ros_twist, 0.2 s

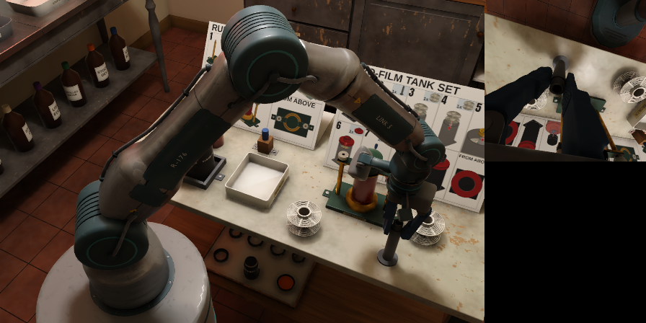R 408 -429 115, 0 1 -100, -1 100 1, 24. Base. Camera -276 -473 945, 61 37 -70, 49 -87 -5

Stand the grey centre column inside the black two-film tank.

twist: {linear: {x: 0.003, y: 0.013, z: 0.068}, angular: {x: 0.00, y: 0.00, z: 0.00}}
gripper: {position: 0.001}
cmd_vel: {linear: {x: 0.000, y: 0.000}, angular: {z: 0.00}}
